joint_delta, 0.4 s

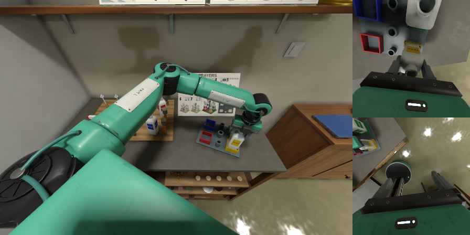R joints -9 129 26 112 131 -87 33, 452 -368 1293, 0 0 -100, 0 -100 0, 110. L joints 92 7 -102 82 -86 79 -99, 589 -69 984, 0 1 -100, 11 -99 -1, 53. Torso joints 696. Base. Head 29 46. Camera 126 37 1488, 61 34 -72, 49 -87 0

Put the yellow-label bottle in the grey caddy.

L494500497500495495501490 B500500500
